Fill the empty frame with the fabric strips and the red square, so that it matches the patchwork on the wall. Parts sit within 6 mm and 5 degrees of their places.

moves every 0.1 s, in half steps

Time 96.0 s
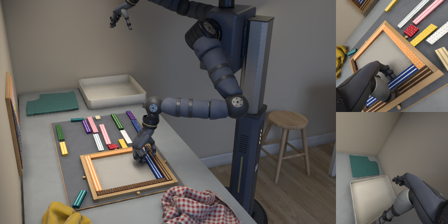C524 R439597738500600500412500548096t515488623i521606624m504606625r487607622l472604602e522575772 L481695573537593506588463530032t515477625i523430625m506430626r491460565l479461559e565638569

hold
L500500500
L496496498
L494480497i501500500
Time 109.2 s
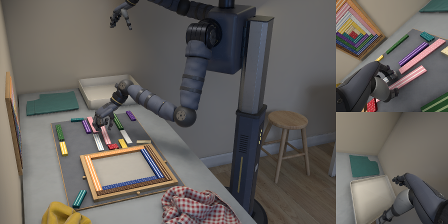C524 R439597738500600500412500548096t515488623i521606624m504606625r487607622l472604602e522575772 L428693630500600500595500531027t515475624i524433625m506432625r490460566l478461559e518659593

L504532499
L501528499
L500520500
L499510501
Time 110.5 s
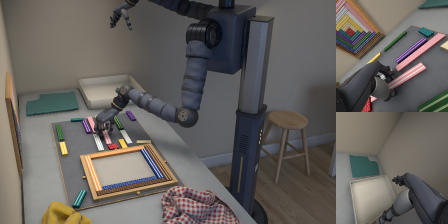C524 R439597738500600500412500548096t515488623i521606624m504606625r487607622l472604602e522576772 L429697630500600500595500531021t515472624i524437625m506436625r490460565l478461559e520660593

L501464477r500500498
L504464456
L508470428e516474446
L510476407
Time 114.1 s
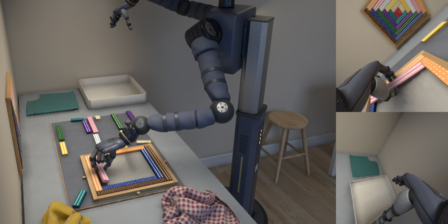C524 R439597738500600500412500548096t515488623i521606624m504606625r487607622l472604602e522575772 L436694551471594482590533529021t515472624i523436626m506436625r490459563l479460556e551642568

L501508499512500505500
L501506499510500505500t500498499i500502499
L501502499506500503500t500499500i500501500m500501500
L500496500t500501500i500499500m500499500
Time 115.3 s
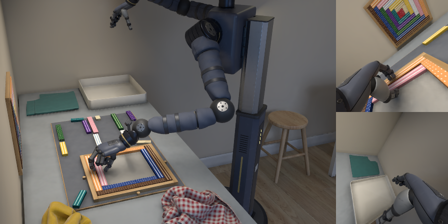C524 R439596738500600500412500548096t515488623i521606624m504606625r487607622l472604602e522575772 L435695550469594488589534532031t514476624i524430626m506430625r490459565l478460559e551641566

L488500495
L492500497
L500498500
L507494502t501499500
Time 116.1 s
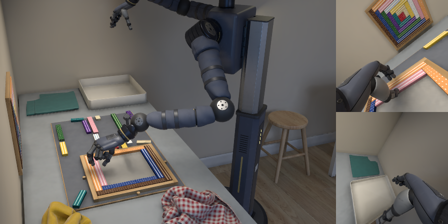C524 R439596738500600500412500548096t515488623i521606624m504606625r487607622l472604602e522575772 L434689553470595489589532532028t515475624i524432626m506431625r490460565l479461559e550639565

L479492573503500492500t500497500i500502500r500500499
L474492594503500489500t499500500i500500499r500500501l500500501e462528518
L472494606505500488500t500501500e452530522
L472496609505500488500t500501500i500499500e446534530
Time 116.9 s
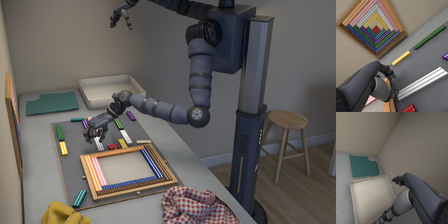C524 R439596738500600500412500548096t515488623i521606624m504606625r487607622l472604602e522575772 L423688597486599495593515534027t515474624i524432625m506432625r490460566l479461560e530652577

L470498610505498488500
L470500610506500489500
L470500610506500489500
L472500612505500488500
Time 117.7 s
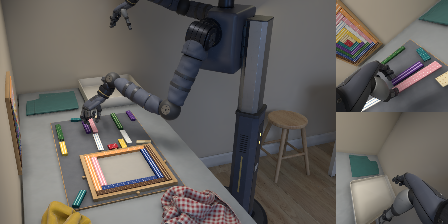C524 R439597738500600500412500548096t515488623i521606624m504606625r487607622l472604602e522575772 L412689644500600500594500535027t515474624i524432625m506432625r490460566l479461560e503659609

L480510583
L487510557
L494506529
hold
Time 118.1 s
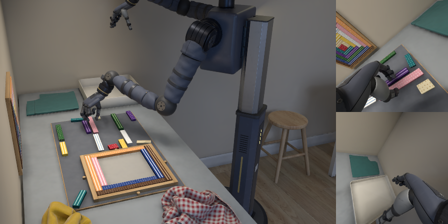C524 R439597738500600500412500548096t515488623i521606624m504606625r487607622l472604602e522575772 L409691655500600500593500535027t515474624i524432625m506432625r490460566l479461560e499658619

L500500500
hold
hold
hold
L500504500503500492500
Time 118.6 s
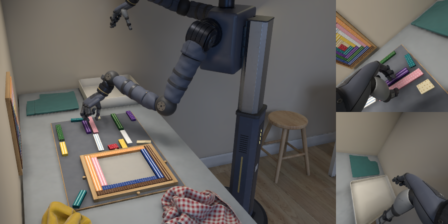C524 R439597738500600500412500548096t515488623i521606624m504606625r487607622l472604602e522575772 L409691655501600500594499535027t515474624i524432625m506432625r490460566l479461560e499658619

L500508500508502482500
L499510499510502478500
L500510497508500479500
L501514499
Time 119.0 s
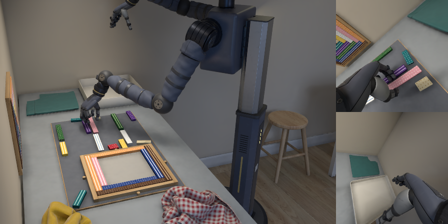C524 R439597738500600500412500548096t515488623i521606624m504606625r487607622l472604602e522575772 L410693655515599506592484534027t515474624i524432625m506432625r490460566l479461560e495657621

L501520501502500496500
L504516502
L507506502
L510502502
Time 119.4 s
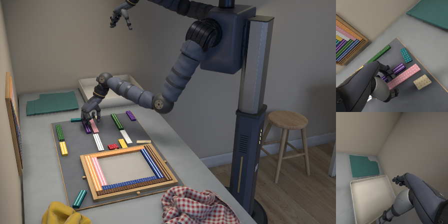C524 R439596738500600500412500548096t515488623i521606624m504606625r487607622l472604602e522575772 L411696655516599506592483534027t515474624i524432625m506432625r490460566l479461560e495657621

L510502505
L510500505
L508500503
hold
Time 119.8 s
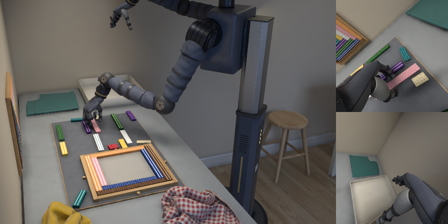C524 R439597738500600500412500548096t515488623i521606624m504606625r487607622l472604602e522575772 L412696656516599506592483534027t515474624i524432625m506432625r490460566l479461560e497658621

L503498500
L499490499
L496482498500500503500
L496482498497500508500
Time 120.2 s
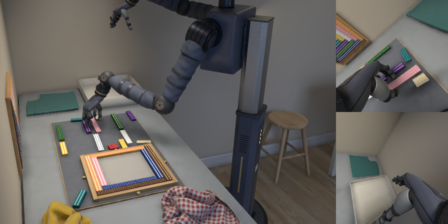C524 R439597738500600500412500548096t515488623i521606624m504606625r487607622l472604602e522575772 L412693656514599506593484534027t515474624i524432625m506432625r490460566l479461560e497658621

L501488501493500517500e512506486
L504492502492500521500
L504494502492500521500
L503498500495500512500
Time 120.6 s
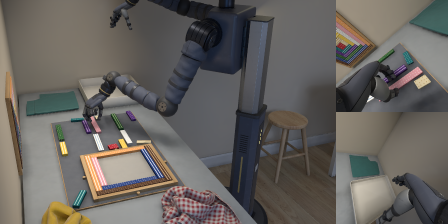C524 R439596738500600500412500548096t515488623i521606624m504606625r487607622l472604602e522575772 L412692656501600500594499535027t515474624i524432625m506432625r490460566l479461560e500659618

hold
L500500500
hold
L500500500
L501510501500496500500
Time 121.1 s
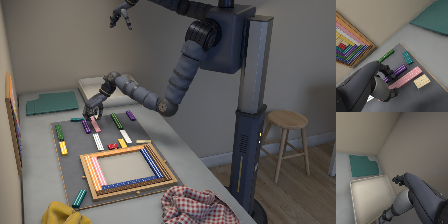C524 R439597738500600500412500548096t515488623i521606624m504606625r487607622l472604602e522575772 L412692656500600500594500535027t515474624i524432625m506432625r490460566l479461560e501659618

L501520501500494500500
L501526501500494500500
L500526500
L500520500
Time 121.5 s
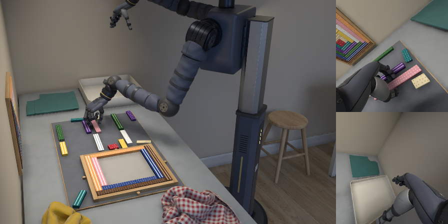C524 R439597738500600500412500548096t515488623i521606624m504606625r487607622l472604602e522575772 L412698656500600500592500538027t515474624i524432625m506432625r490460566l479461560e502660620

L500510500
L500504500
hold
Lm500499501
Lt500496500i500504500m500503501
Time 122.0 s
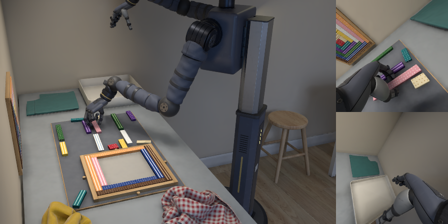C524 R439596738500600500412500548096t515488623i521606624m504606625r487607622l472604602e522575772 L412698656500600500592500538026t515474624i524432625m506434625r490460566l479461560e502660620

Lt500495500i500505500m500504501
Lt500495500i500505500m500505500
Lt500501500i500506500m500501500
Lt500497499i500502499m500502499r500500499l500500499
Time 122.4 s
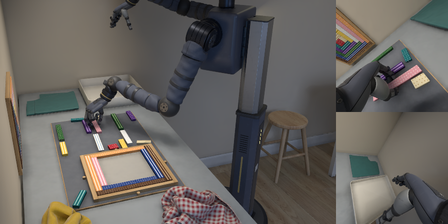C524 R439597738500600500412500548096t515488623i521606624m504606625r487607622l472604602e522575772 L412698656500600500592500538021t515473625i524437626m506436626r490460566l479461560e502660620

Lt500496499i500500499r500500498l500500498
L500500500r500500497
L500488500l500499498
L500474497
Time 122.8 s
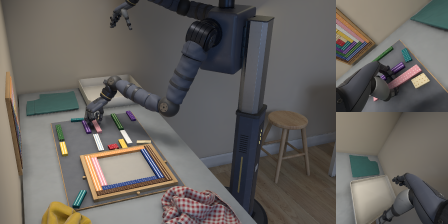C524 R439597738500600500412500548096t515488623i521606624m504606625r487607622l472604602e522575772 L412697656500600500592500538021t515472625i524436625m506436626r490460564l478460557e502660620

L505468488501490499500
L514472474502480496500
L522472456502472493500i499502500r500499499
L528472442502466490500
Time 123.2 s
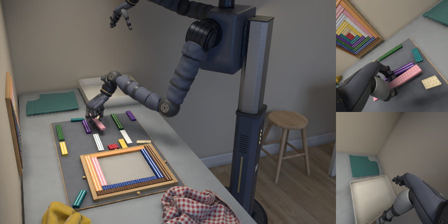C524 R439597738500600500412500548096t515488623i521606624m504606625r487607622l472604602e522575772 L416690649503600502585496552021t515472625i524436625m506436626r490459563l478460557e502660620

L533480435502462490500
L533492432503462492500
L533498432505462490500e513504485
L533500432505462490500
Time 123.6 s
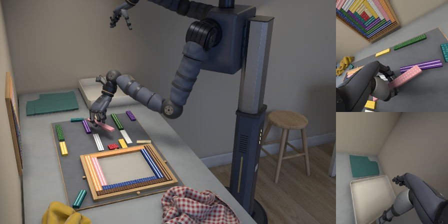C524 R439597738500600500412500548096t515488623i521606624m504606625r487607622l472604602e522575772 L423688635509599507567489574021t515472625i523436626m506436626r490459563l478460557e505661617

L533500432505464490500
L535500431505464490500
L535500431505462493500
L535500431505462493500
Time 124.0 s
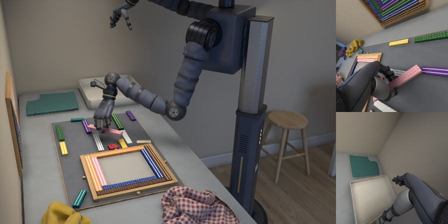C524 R439597738500600500412500548096t515488623i521606624m504606625r487607622l472604602e522575772 L430689620511598514543482588021t515472625i523436626m506436626r490459563l478460557e509662615

L535500431507462493500
L533500432507464493500
L536500432507464493500
L535500431506462495500
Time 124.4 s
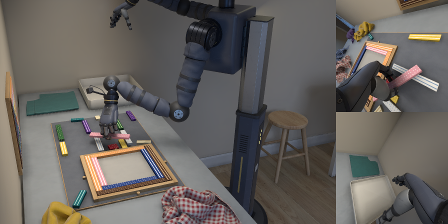C524 R439597738500600500412500548096t515488623i521606624m504606625r487607622l472604602e522575772 L438688606511597523517475595021t515472625i523436626m506436626r490459563l478460557e512663613

L535498431507462496500e508504517
L535500431507464496500e501504543
L536502432509464498500e493502549
L536502432509464498500e487498539
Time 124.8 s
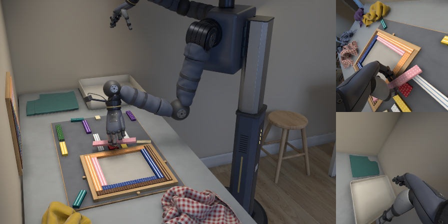C524 R439597738500600500412500548096t515488623i521606624m504606625r487607622l472604602e522575772 L445689591505595532490469594021t515472625i523436626m506436626r490459563l478460557e513664620

L535502434509464498500e480496529
L534504437507464499500e478494520
L527504449507468499500e478492514
L519500464504474499500e478492512
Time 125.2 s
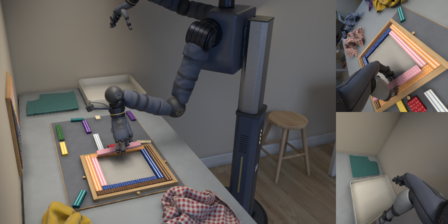C524 R439596738500600500412500548096t515488623i521606624m504606625r487607622l472604602e522575772 L451689580497592538467463587021t515472625i523436626m506436626r490459563l478460557e509662624

L511500482501486499500e485496508
hold
hold
hold
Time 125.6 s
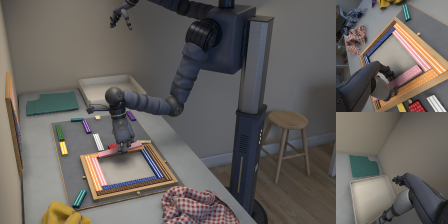C524 R439597738500600500412500548096t515488623i521606624m504606625r487607622l472604602e522575772 L452689578496592538463463585021t515472625i523436626m506436626r490459563l478460557e507662625

L500508500499500501500
L500518500
L500522500
L500518500
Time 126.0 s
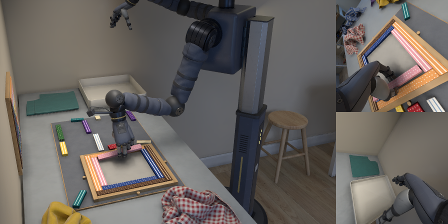C524 R439597738500600500412500548096t515488623i521606624m504606625r487607622l472604602e522575772 L452693578495592538464463585021t515472625i523436626m506436626r490459563l478460557e508662626

L497512500
L496506498499500501500
L499504499497500508500
L503506500495500512500
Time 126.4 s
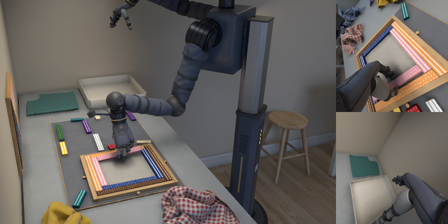C524 R439597738500600500412500548096t515488623i521606624m504606625r487607622l472604602e522575772 L451695578492593537465463586021t515472625i523436626m506436626r490459563l478460557e509663627

L504506502494500514500
L503504503495500512500t500497500i500501500m500501500
Lt500499500
L500498500t500501500i500499500m500499500
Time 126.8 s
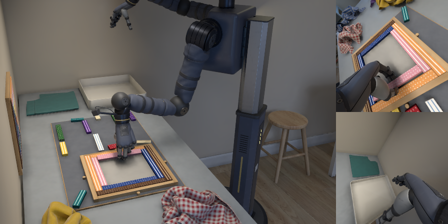C524 R439596738500600500412500548096t515488623i521606624m504606625r487607622l472604602e522575772 L451695578486593534468463587022t515473625i523436626m506436626r490459563l478460557e513664630

Lt500502500i500498500m500498500
Lt500503500i500496500m500496500
Lt500504500i500495500m500495500r500500501
Lt500502500r500500502l500500501
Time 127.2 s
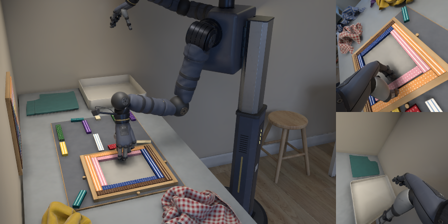C524 R439597738500600500412500548096t515488623i521606624m504606625r487607622l472604602e522575772 L451695578486593534467463587030t515476625i523431626m506431626r490459563l478460557e513664630

hold
Lr500500502l500500502
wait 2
L497500508l501501501
L495500515
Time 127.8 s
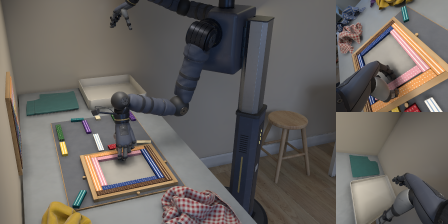C524 R439596738500600500412500548096t515488623i521606624m504606625r487607622l472604602e522575772 L451695579486593534467463587031t515476625i523430626m506430626r490459565l479461559e513663630

L495500515r500501501
hold
L500498500
L502494496
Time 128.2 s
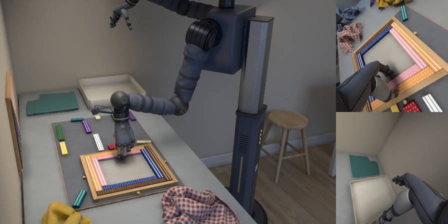C524 R439597738500600500412500548096t515488623i521606624m504606625r487607622l472604602e522575772 L450695580486593534467463587031t515476625i523430626m506430626r490460566l479461560e513663631

L503480494
L501468499t501497499i500502499m500502499
L496472514497510500500t500498500i500502500
L494484532496520498500
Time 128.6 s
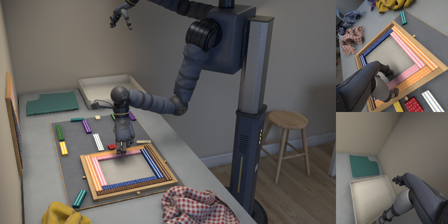C524 R439597738500600500412500548096t515488623i521606624m504606625r487607622l472604602e522575772 L450690582488593534472464589028t515474624i523432626m506432625r490460566l479461560e512663631

L492492553493530498500e528506504
L488492570492534500500e539510489
L486494580490538498500e544510477
L486498583493538498500e535506479
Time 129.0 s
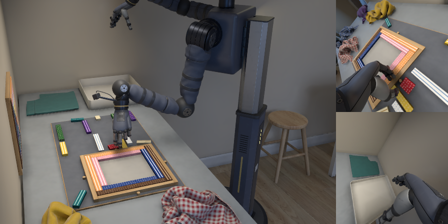C524 R439596738500600500412500548096t515488623i521606624m504606625r487607622l472604602e522575772 L448688597497596529495471596028t515474625i523432626m506432625r490460566l479461560e519665629

L486500583492538500500e528504477
L487500584493538501500e522504483
L487500584493538501500e514502498
L486500583493538501500e508500509
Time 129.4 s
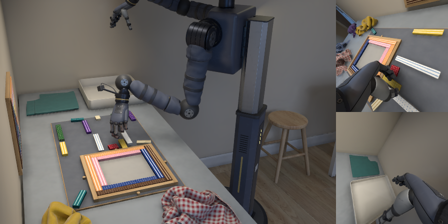C524 R439597738500600500412500548096t515488623i521606624m504606625r487607622l472604602e522575772 L445688615505597523522477595028t515474625i523432626m506432625r490460566l479461560e524666626

L486500583491538502500e507500510
L487498584493536504500
L487500584493536504500
L487500584493538504500
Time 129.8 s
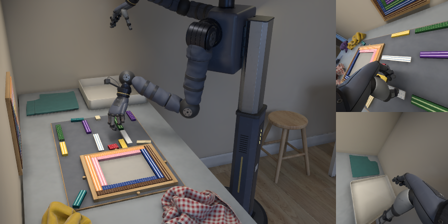C524 R439597738500600500412500548096t515488623i521606624m504606625r487607622l472604602e522575772 L443688632508599514548484586028t515474625i523432626m506432625r490460566l479461560e525666629

L489500583494538505500e489500485
L489498583494538505500e483500478
L489500580494538505500e485498492
L487502581494538505500e488498508
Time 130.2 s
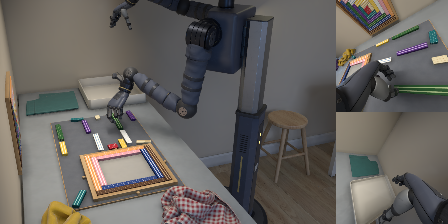C524 R439596738500600500412500548096t515488623i521606624m504606625r487607622l472604602e522575772 L440688650507599507570490570028t515474625i523432626m506432625r490460566l479461560e522665627

L487504581495538507500e483498502
L489508577497536508500e471496480
L491510562497536508500e464494457
L495510542497536508500e462492443
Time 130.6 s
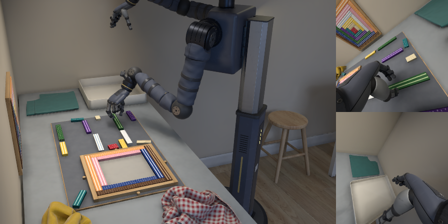C524 R439597738500600500412500548096t515488623i521606624m504606625r487607622l472604602e522575772 L438690665502600502587497549028t515474625i523432626m506432625r490460566l479461560e516665624

L498506521498532507500e469490439
L500502506498526504500e484492452
L503500500500516503500
hold
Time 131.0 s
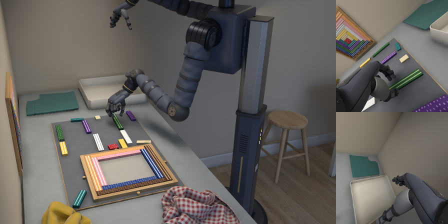C524 R439596738500600500412500548096t515488623i521606624m504606625r487607622l472604602e522575772 L438691666499600500594501534028t515474625i523432626m506432625r490460566l479461560e512663615

hold
hold
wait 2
L500500497
hold
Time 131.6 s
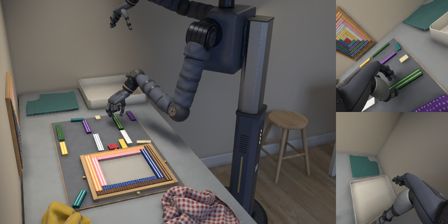C524 R439597738500600500412500548096t515488623i521606624m504606625r487607622l472604602e522575772 L438691666499600500594500534028t515474625i523432626m506432625r490460566l479461560e513663614

hold
hold
L499514499499500499500
L497528497
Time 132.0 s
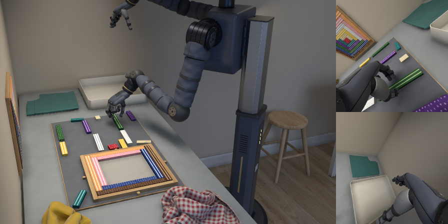C524 R439597738500600500412500548096t515488623i521606624m504606625r487607622l472604602e522575772 L438693666500600500594500534028t515474625i523432626m506432625r490460566l479461560e513663614

L499534499
L500528497
L501520499
L500510500
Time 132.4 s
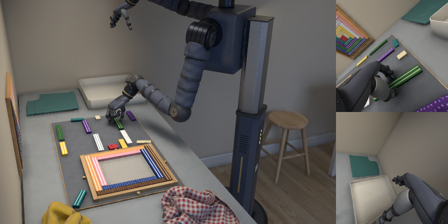C524 R439597738500600500412500548096t515488623i521606624m504606625r487607622l472604602e522575772 L437698665500600500594500534028t515474625i523432626m506432625r490460566l479461560e514663614

L501504501
hold
hold
L500500500t500495500i500506500m500503501
Lt500494500m500504501
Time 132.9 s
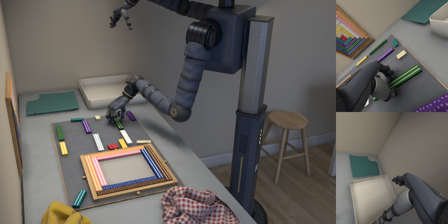C524 R439597738500600500412500548096t515488623i521606624m504606625r487607622l472604602e522575772 L438698665500600500594500534026t515474625i523433626m506433625r490460566l479461560e514663614

Lt500494499i500507499m500505500
Lt500498499i500502499m500506499
Lt500497499i500503499m500501499
Lt501494499i500503499m500501499r500499499l500500499
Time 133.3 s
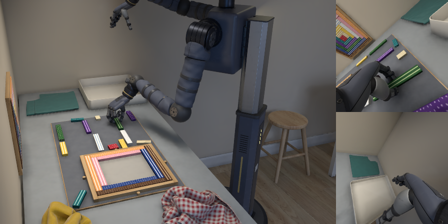C524 R439597738500600500412500548096t515488623i521606624m504606625r487607622l472604602e522575772 L437698665500600500594500534021t514473625i524437626m506437626r490460566l479461560e514663614

L500498500r500500498l500500498
L500486500r500500497
L500472497l500499498
L507466481500500497500
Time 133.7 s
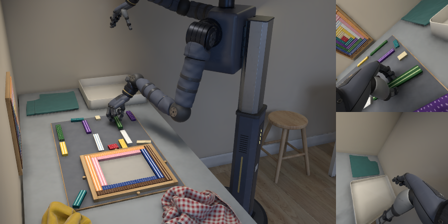C524 R439597738500600500412500548096t515488623i521606624m504606625r487607622l472604602e522575772 L437696665500600500594500534020t515472625i524437626m506436625r491460564l479461558e514663614

L513468461500498492500
L523470436501498489500e507494454
L531474415501500486500
L535484404499500484500
